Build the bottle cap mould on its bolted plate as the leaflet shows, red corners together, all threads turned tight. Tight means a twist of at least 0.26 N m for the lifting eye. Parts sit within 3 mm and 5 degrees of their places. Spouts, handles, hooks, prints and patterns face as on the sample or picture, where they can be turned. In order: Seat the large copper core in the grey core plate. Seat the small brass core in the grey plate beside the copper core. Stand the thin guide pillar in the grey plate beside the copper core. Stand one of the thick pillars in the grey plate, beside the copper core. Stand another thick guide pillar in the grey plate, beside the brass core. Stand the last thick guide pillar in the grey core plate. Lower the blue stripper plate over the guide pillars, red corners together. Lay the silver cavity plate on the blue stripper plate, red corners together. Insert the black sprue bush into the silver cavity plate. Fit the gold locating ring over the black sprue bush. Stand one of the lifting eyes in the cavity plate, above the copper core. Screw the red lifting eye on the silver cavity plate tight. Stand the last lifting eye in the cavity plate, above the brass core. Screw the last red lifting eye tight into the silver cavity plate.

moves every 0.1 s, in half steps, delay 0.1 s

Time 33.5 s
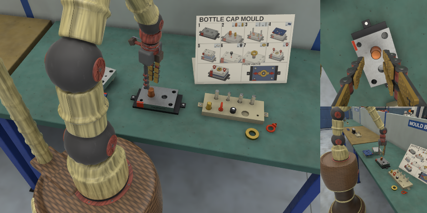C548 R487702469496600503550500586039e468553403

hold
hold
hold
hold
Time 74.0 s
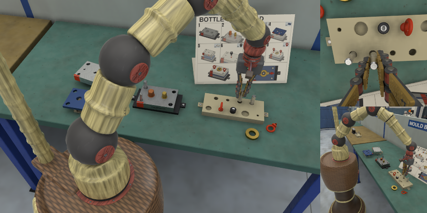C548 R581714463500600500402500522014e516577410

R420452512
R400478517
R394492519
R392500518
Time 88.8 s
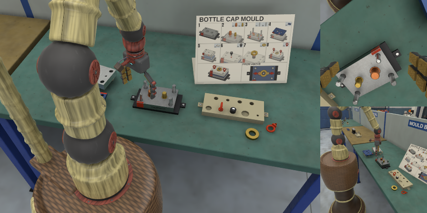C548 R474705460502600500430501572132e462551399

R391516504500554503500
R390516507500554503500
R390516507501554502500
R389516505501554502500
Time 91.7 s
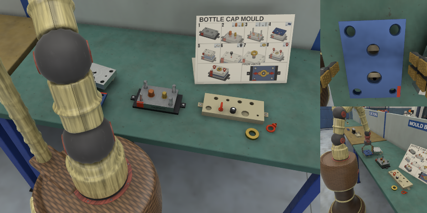C548 R417725467500600500522500598132e433564417

hold
hold
R502496499
hold
hold
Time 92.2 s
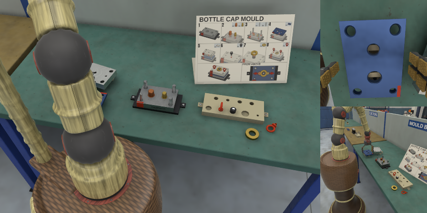C548 R417725467500600500522500598132e433564417

hold
R500498497500502500460
R500498497500502500460
R500496497500500500460
hold
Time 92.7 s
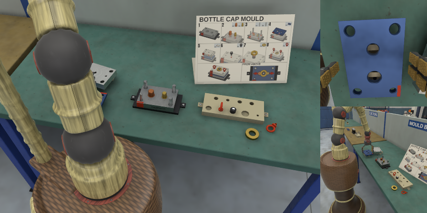C548 R417725467500600500522500597132e433565418

hold
R500498497500500500460
R500498497500500500460
R500496497500500500460
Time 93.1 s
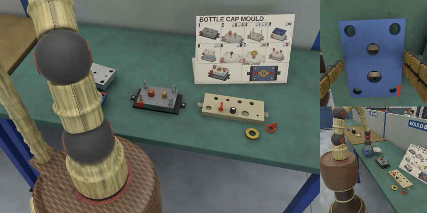C548 R417725467500600500522500598112e433564418

R501496494500500500460
R502496496500500500490
R502496496500500500490
R500496497500500500490
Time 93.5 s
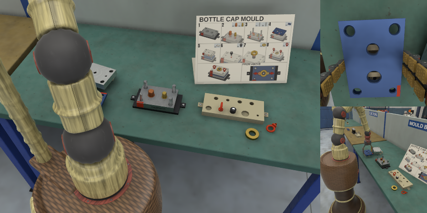C548 R417725467500600500522500598110e433564417

R502484496500498500500
R508462497500492500500
R520440500501476502500
R540424503501454502500
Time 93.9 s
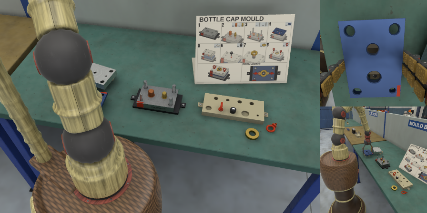C548 R418722466501600499518501598109e434563416

R558426501501436502500
R566446501500428500500
R565464504502424499500
R565476504502424499500
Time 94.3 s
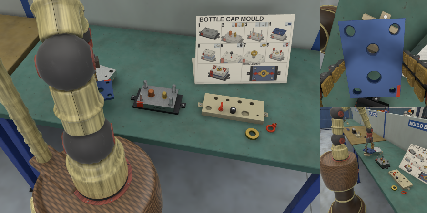C548 R430712466500600499471500596109e441556409

R566476506502424499500
R568476502500424500500
R567476500500424500500
R567474503502424499500
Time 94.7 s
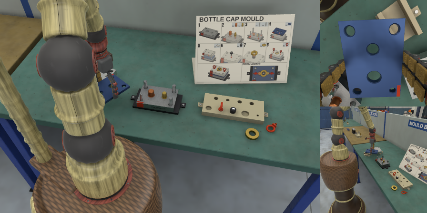C548 R443710467499600499425500566109e448555407

R567474503502424499500
R567474503502424499500
R568476502500424500500
R568476502500424500500
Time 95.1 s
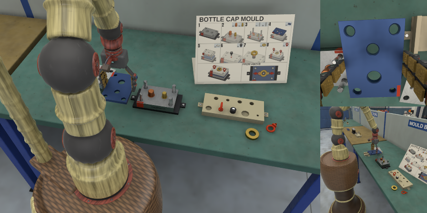C548 R457707468500600500401500516109e454554405

R568476502502424499500
R567476503502424499500
R566476501502424499500
R566476501502424499500
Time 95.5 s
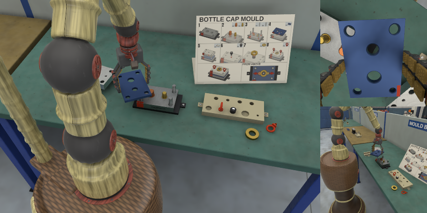C548 R471705468499600500408499461109e460553404

R568476502502424499500
R568476502502424499500
R567484503502424499500
R564496502502426499500
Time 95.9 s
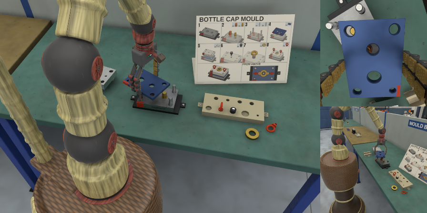C548 R483703468499600500437499422109e466553403

R553510501500440497500
R534522499500462497500
R514520499500484497500
R503506498500496500500
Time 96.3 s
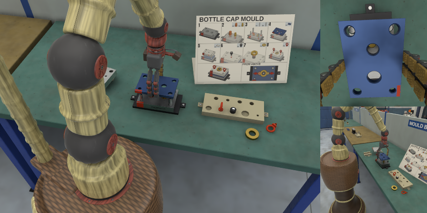C548 R495708469500600500477500403109e471556407

Re506502518
hold
hold
hold
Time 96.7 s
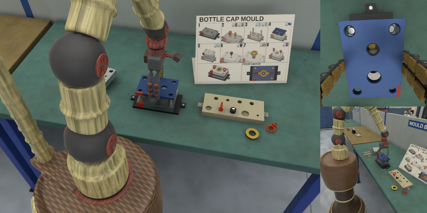C548 R494709469500600499478499403109e472557409

R500496500502500499500
R500502500
R499508498503500500500
R502508499
R502512496
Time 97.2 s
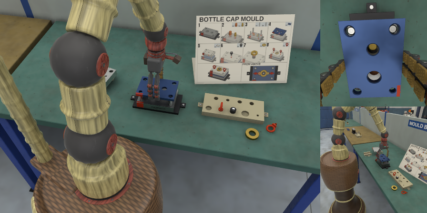C548 R494711469500600500478500403109e472558410

R500516497
R499518496
R499518496
R499512496
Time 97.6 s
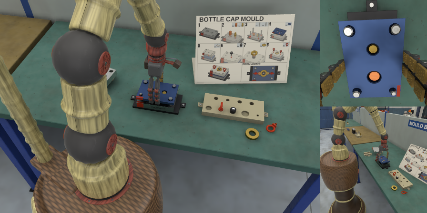C548 R494718469500600501478501403109e474561414

R500504497
hold
hold
hold
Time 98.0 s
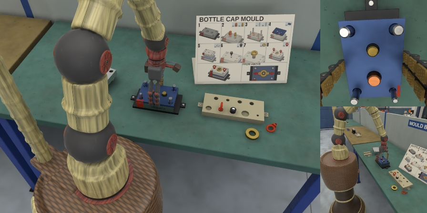C548 R494721469500600501478501403109e474563416

R500500497500500500522
hold
hold
hold
